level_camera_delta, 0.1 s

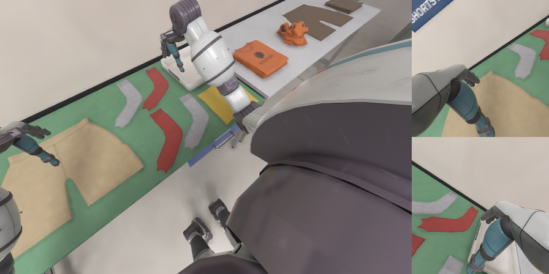R -163 456 664, -2 100 1, -64 -2 76, 119, tips 21 -14 152, 30 130 154, 6 130 155. L -564 462 196, -1 100 1, 64 2 -76, 119, tips 22 14 152, 30 -130 154, 6 -130 154. Base. Head -40 63. Camera 1496, 0 89 45, 100 0 0

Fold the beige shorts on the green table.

R501503498499500499500 L501502499499500499500 E501500
